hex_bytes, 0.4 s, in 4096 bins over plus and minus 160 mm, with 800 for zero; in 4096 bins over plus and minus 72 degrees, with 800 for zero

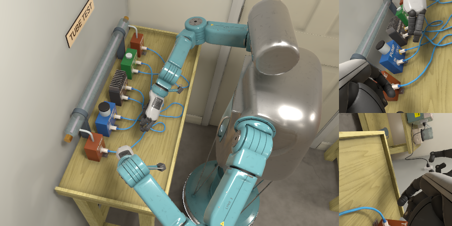R -58 967 644, -54 84 4, -7 0 -100, 36, tips 15 11 112, 15 82 113, 6 43 74. L -91 932 433, 0 100 0, 44 0 -90, 15, tips 17 -26 107, 17 -69 107, 6 -43 74. Base. Camera 1108, 4 81 58, 100 -5 0

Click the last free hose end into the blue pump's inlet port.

done
